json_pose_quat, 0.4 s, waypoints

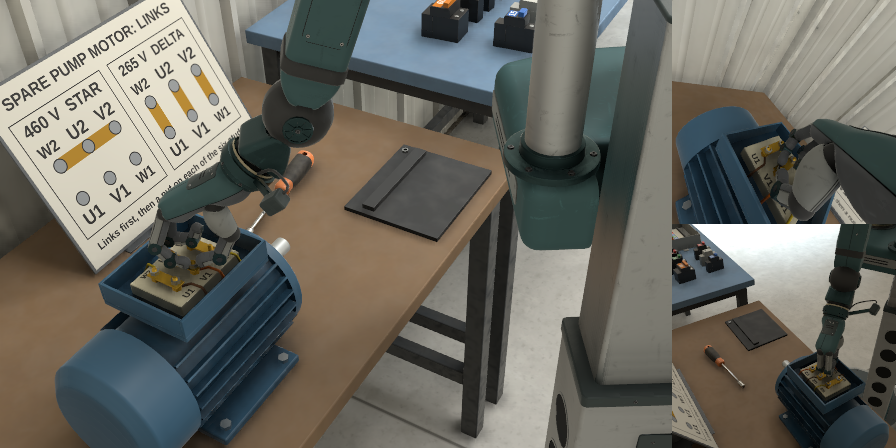R 12 558 204, -12 13 -98, 10 99 11, 0, tips 16 36 107, 23 56 109, 6 44 71. Base. Camera -720 336 868, 77 5 -64, 1 -100 -6
{"arm": {"position": [0.012, 0.558, 0.204], "rotation": [0.063, -0.048, -0.995, -0.061], "gripper": 0.000, "thumb": [0.016, 0.036, 0.107], "index": [0.023, 0.056, 0.109], "middle": [0.006, 0.044, 0.071]}, "base": [0.000, 0.000, 0.000]}

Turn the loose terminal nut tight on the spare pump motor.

{"arm": {"position": [0.013, 0.558, 0.202], "rotation": [0.063, -0.048, -0.995, -0.060], "thumb": [0.021, 0.036, 0.105], "index": [0.019, 0.057, 0.107], "middle": [0.007, 0.044, 0.070]}}
